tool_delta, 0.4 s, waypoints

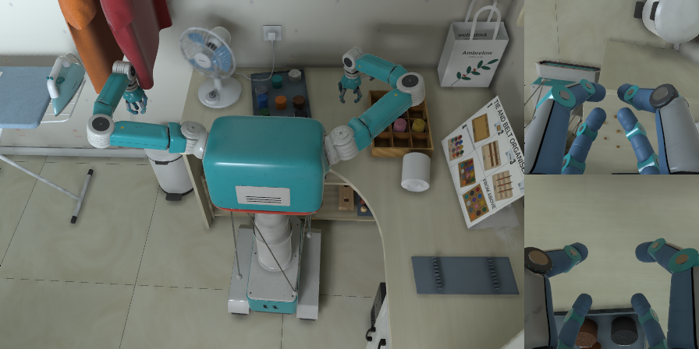R 275 1507 1476, 0 100 1, -73 0 -69, 60, tips 0 -37 123, 36 0 123, 0 37 123, -37 0 123. L -606 1422 1375, -1 100 -1, -73 0 68, 20, tips 0 17 123, 17 0 123, 0 -17 123, -17 0 123. Base. Camera 1621, -6 81 58, 100 7 0

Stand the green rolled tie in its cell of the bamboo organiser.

R406617497499500496501t500499500i501500500m500500500r500500500 L500500500500500500499i500500500m500500500r501500500 B500500500
